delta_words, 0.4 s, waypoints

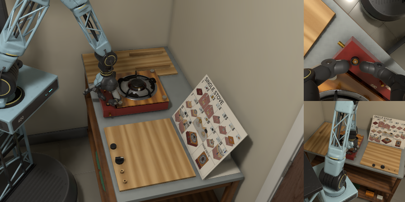R -136 1153 1309, 2 100 1, -83 1 56, 18, tips 0 -22 158, 30 122 159, 0 20 161, -30 123 159. Base. Camera 1247, 5 65 75, 100 -8 0

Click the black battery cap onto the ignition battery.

R left 5 down 1 near 95 cw 36 tipleft 1 open 20t500490500i500502498m500510499r500502499 B500500500
